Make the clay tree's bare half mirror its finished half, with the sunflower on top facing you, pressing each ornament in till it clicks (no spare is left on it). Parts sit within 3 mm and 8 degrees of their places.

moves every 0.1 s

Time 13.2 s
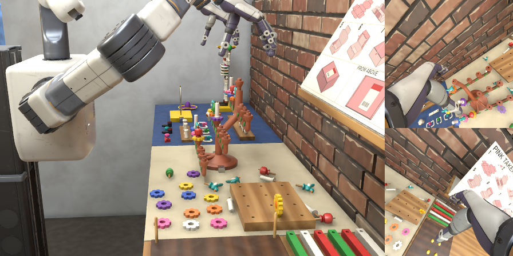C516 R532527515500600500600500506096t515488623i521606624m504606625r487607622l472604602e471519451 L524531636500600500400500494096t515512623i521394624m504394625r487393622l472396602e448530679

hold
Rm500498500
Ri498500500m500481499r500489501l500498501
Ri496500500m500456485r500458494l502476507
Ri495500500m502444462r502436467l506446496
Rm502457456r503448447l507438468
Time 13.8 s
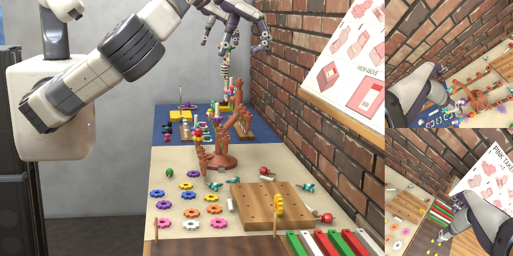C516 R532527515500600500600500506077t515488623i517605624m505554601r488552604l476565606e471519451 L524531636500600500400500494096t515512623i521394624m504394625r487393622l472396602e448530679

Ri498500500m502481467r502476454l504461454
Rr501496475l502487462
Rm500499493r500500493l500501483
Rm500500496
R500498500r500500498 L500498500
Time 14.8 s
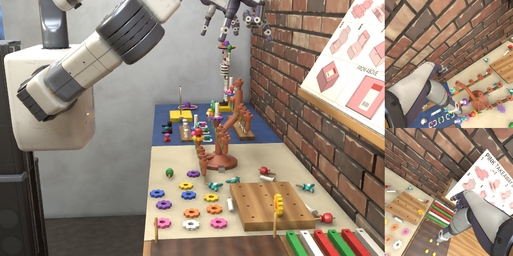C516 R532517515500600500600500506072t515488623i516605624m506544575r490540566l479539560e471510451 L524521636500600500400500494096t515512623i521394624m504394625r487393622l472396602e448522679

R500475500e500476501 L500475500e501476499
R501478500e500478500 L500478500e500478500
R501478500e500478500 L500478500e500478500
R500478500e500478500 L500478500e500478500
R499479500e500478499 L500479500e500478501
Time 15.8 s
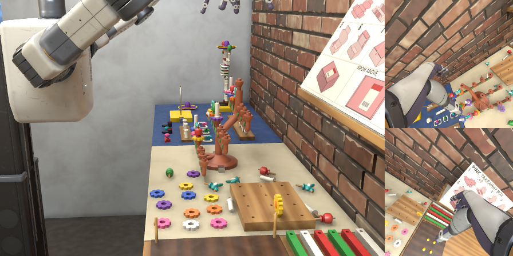C516 R532500515500600500600500506072t515488623i516605624m506544575r490540566l479539560e471491450 L524503636500600500400500494096t515512623i521394624m504394625r487393622l472396602e448502679

R500500500
R500499500
hold
hold
B500499504
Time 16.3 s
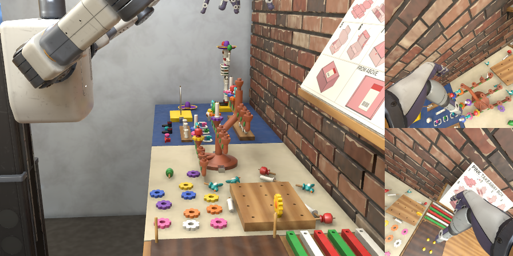C516 R532499515500600500600500506072t515488623i516605624m506544575r490540566l479539560e471491450 L524503636500600500400500494096t515512623i521394624m504394625r487393622l472396602e448502679

L500500500 B500498512
B500497520
B500496528
B500494537
B500492545
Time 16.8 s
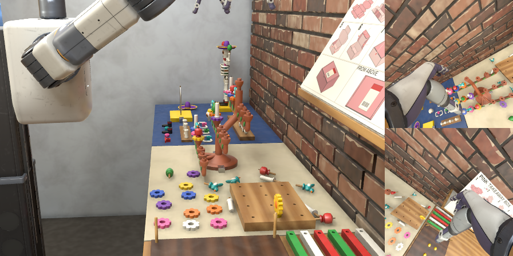C516 R535499525500600500599500514072t515488623i516605624m506544575r490540566l479539560e480491456 L517503645500600500401500486096t515512623i521394624m504394625r487393622l472396602e438502682

B499491552
B498490558
B498489563
B498487570
B497486575
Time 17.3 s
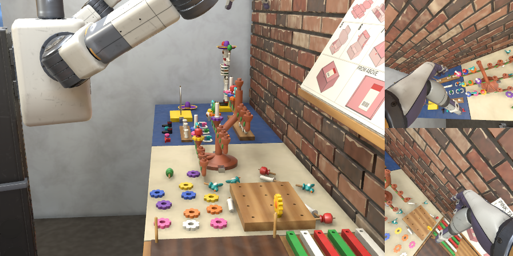C516 R538499555500600500592500538072t515488623i516605624m506544575r490540566l479539560e499491471 L491503667500600500408500462096t515512623i521394624m504394625r487393622l472396602e408502683

B495486578
B494486580
B494485583
B493485585
B491486584
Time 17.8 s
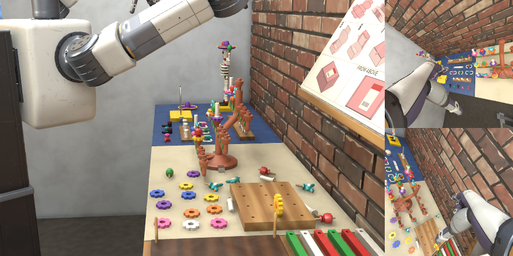C516 R529499590500600500577500564072t515488623i516605624m506544575r490540566l479539560e517491498 L450504682500600500423500436096t515512623i521394624m504394625r487393622l472396602e368502673

B491487584
B490487582
B490489581
B489490579
B490491574
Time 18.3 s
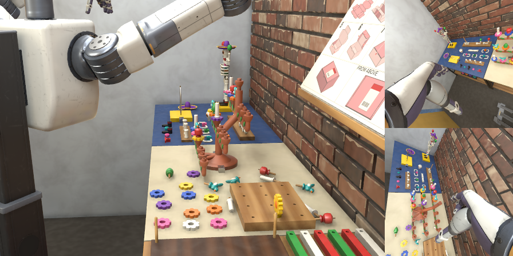C516 R507499619500600500554500584072t515488623i516605624m506544575r490540566l479539560e523491529 L405503684500600500446500416096t515512623i521394624m504394625r487393622l472396602e328502651

B490492568
B491494563
B492494558
B492495551
B493497544
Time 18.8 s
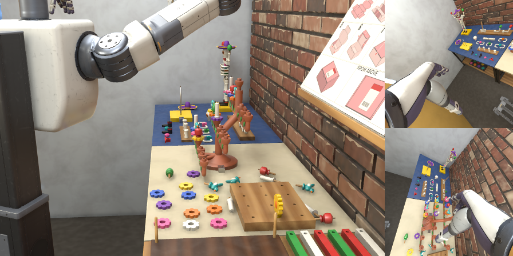C516 R485500636500600500535500594072t515488623i516605624m506544575r490540566l479539560e520491552 L372504678500600500465500406096t515512623i521394624m504394625r487393622l472396602e303502627

B495498536
B496498528
B497499520
B498500512
hold
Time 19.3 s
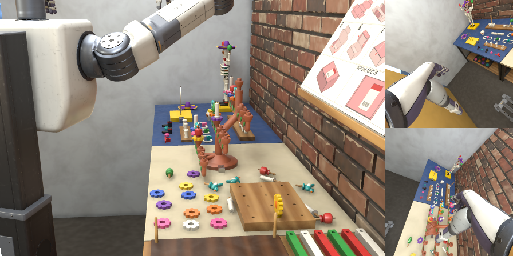C516 R476499641500600500527500596072t515488623i516605624m506544575r490540566l479539560e517491562 L359503673500600500473500404096t515512623i521394624m504394625r487393622l472396602e294502616

hold
hold
hold
hold
hold
hold
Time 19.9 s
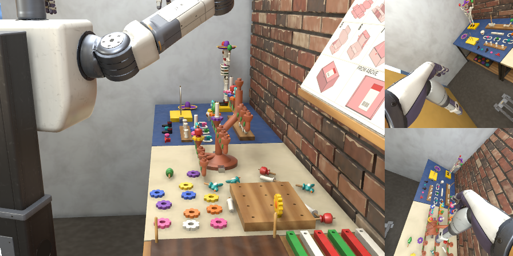C516 R476499641500600500527500596072t515488623i516605624m506544575r490540566l479539560e517491562 L359503674500600500473500404096t515512623i521394624m504394625r487393622l472396602e294502616

R498501500500500502500
R494504501500499505500
R487507502500498508500
R481510503500496512500
R474511503500496517500e505511501
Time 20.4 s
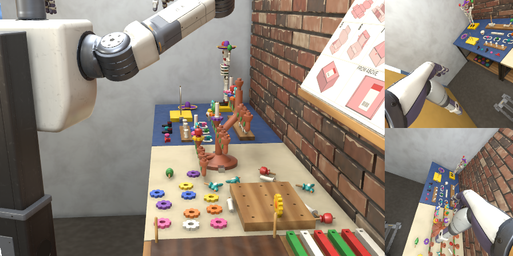C516 R471502642490600500525502597072t515488623i516605624m506544575r490540566l479539560e518493563 L359503673500600500473500404096t515512623i521394624m504394625r487393622l472396602e294502616

R469512502500496523500e507514501
R464511499499496527500e508516501
R459509496497496532500e509521502
R456504493495497536500e510523500
R455498490492498541500e510526500
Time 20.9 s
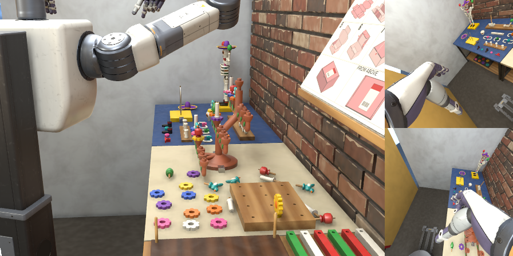C516 R451506641446584495514515598072t515488623i516605624m506544575r490540566l479539560e522502563 L359503673500600500473500404096t515512623i521394624m504394625r487393622l472396602e294502616

R457490488489499545500e511528499
R462482486486501549500e511529497
R468474485482502552500e511532496
R479467486477503555500e512534492
R492462491473504556500
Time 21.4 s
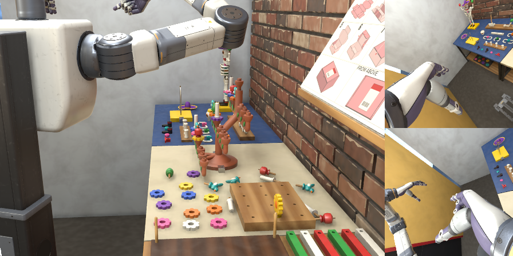C516 R432494634402515485492542590072t515488623i516605624m506544575r490540566l479539560e527516562 L359503673500600500473500404096t515512623i521394624m504394625r487393622l472396602e294502616

R507460497469505558500
R521462503464506559500
R536469511460506560500
R548480518457506561500
R557496524456506560500
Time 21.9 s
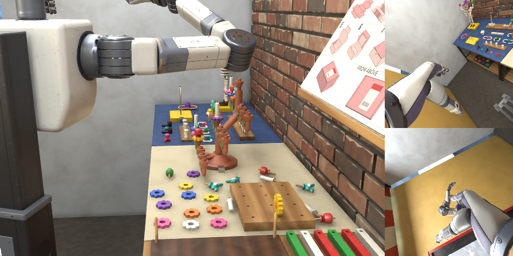C516 R444474638435425515446559561072t515488623i516605624m506544575r490540566l479539560e531532555 L359503674500600500473500404096t515512623i521394624m504394625r487393622l472396602e294502616

R562514528454506559500
R565533529452506559500
R562552526452507557500e505523475
R556569519451509555500e505522473
R548583510451510552500e503519474
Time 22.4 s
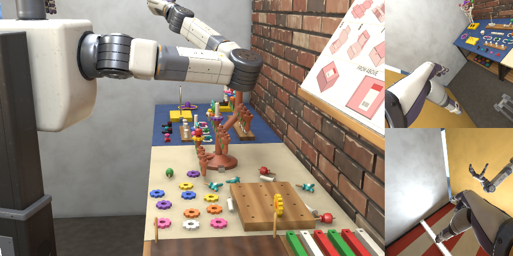C516 R478492653518441579409520535072t515488623i516605624m506544575r490540566l479539560e534544543 L359503674500600500473500404096t515512623i521394624m504394625r487393622l472396602e293502616

R538592499451511549500e503516474
R529597487452513546500e502513475
R521593476454515543500e502509477
R518579469458517541500e500506482
R518560467463520540500e500505486
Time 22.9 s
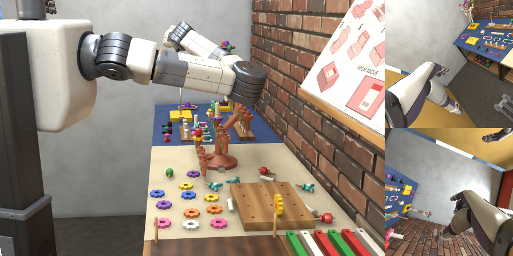C516 R493540646547537580419482556072t515488623i516605624m506544575r490540566l479539560e535550531 L359503673500600500473500404096t515512623i521394624m504394625r487393622l472396602e294502616

R517543467468523540500e500505489
R515530468472524537500e500504492
R511523469475524533500e500503495
R507518469477522529500e499503497
R504514470479520525500e500503496
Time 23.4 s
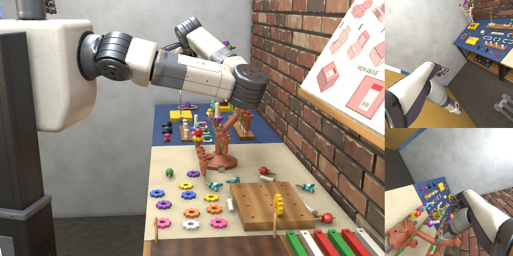C516 R498558628528590534461478589072t515488623i516605624m506544575r490540566l479539560e535551526 L359503674500600500473500404096t515512623i521394624m504394625r487393622l472396602e294502616

R503511471482518521500e499503496
R502508475484515517500e500502496
R500506478486513514500e500502497
R500504482489511511500e499502499
R500503486492508508500e499502499
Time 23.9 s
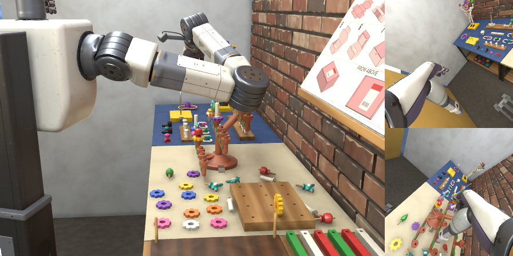C516 R498562615505600506489495599072t515488623i516605624m506544575r490540566l479539560e535552524 L359503673500600500473500404096t515512623i521394624m504394625r487393622l472396602e294502616

R500502491494505505500
R500501495497503503500
R500500499499501501500
R500500500
hold
hold
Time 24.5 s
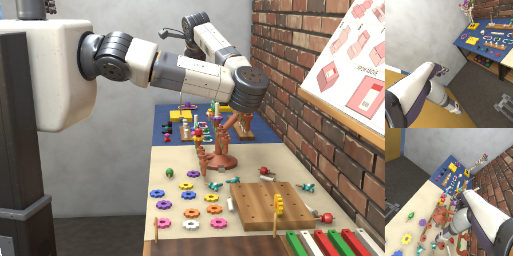C516 R498562612500600500494500600072t515488623i516605624m506544575r490540566l479539560e535552524 L359503674500600500473500404096t515512623i521394624m504394625r487393622l472396602e294502616

R501503503500498500500t500509501i499491501
R502508505501495500500t500512501i499489501
R502521507503492500500t500513501i500487501
R502533506504489500500t500512500i500487500
R501546501503488500500t500513500i500487500
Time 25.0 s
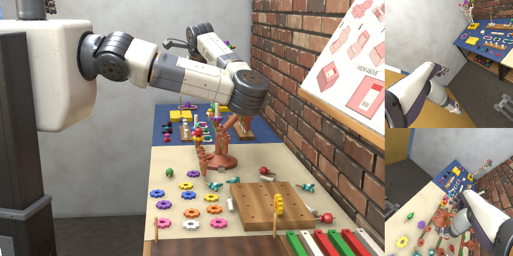C516 R498572615500600504482496598047t515504624i515588625m506544575r490540566l479539560e535554520 L359503674500600500473500404096t515512623i521394624m504394625r487393622l472396602e294503616

R500554496502489500500t500509500i500494500
R498559490501492500500t500512500i500490500m500500498r500500499l500500499
R496560486501494500500t500503500i500496500m500500499r500501500
R495560483500495500500t500506500i500492500e496501476
R494560481500495500500t501521496i502478496m500500498r500501498l500500498
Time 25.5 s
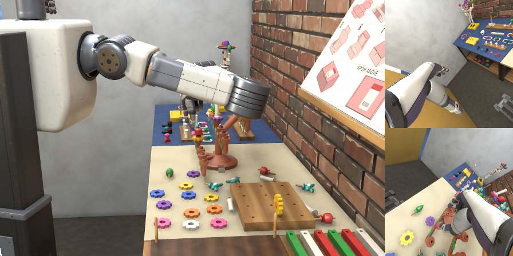C516 R497600609499600504470496595030t515516624i515577625m506544574r490541566l479539559e533554507 L359503673500600500473500404096t515512623i521394624m504394625r487393622l472396602e294502616

R495559479499496499500t500499500i500501500m500500501r500499500l500500501
R495558477498497499500t500495500r500499500l500500501
R495557475498498500500r500500501
R496555473498498500500
R497550473498498500500
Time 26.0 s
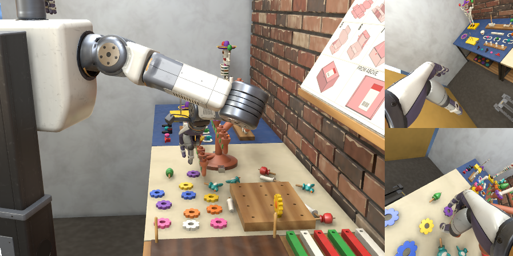C516 R495628597500600502466498594032t515514624i515579625m506544574r490540566l478539560e530558500 L359503674500600500473500404096t515512623i521394624m504394625r487393622l472396602e294502616

R497543475498498499500
R499531481
R499519487499500500500
R500508494
R500504498
